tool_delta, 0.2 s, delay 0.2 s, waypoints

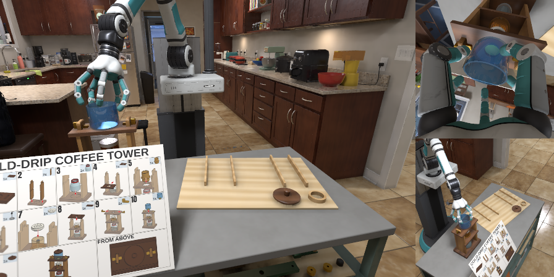R -331 170 722, -13 89 -43, 82 -14 -55, 96, tips 0 -55 146, 53 -18 146, 33 45 146, -33 46 147, -53 -17 146. Base. Camera 502, -1 37 93, 100 2 0

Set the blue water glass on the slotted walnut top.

R492503483500501499480t500511500i489504500m493491500r507491500l511504500 B500500500
